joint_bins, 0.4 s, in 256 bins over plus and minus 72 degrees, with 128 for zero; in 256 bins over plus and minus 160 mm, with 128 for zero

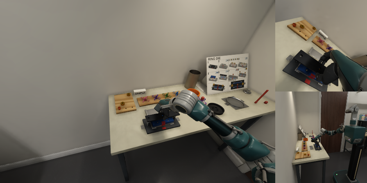R joints 27 59 -23 126 47 -84 40, 485 -235 82, -1 -1 -100, 100 5 -1, 34, tips 15 23 124, 23 72 125, 6 72 125, -10 43 56, -22 42 51. Torso joints 618. Base. Head -11 38. Camera 137 -21 552, 77 -15 -62, -19 -98 0

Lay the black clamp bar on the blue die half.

125 128 127 128 125 131 128 51 128 128 128 128 128 128 128 128 128 128 128 128 128 128 128 128 128 128 128 128 128
